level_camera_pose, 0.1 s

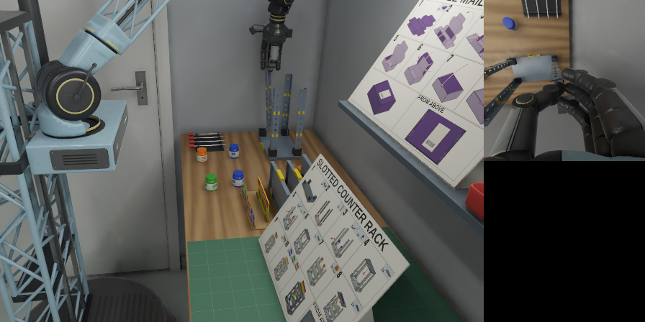R 128 385 1614, -6 98 16, -5 -16 99, 0, tips 0 -10 175, 30 3 177, 0 10 179, -30 -4 173. Base. Camera 1509, 1 45 89, 100 -3 0
R532596654494598516495484599000t500500500i500500500m500500500r500500500 B500500500

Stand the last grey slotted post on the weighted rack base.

R533596654490598515503486599001t500516493i500497499m500473485
